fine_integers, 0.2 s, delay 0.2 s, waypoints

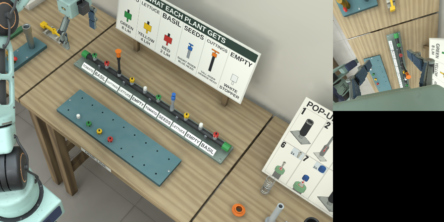R 562 287 207, 0 -1 -100, 100 1 0, 119. Base. Camera -144 -575 1290, 49 32 -81, 62 -78 6
56209,28651,20654,22059,22308,-44,11889,0,0,0

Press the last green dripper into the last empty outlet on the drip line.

53731,28672,21569,22052,22388,-60,13769,-41,4,0
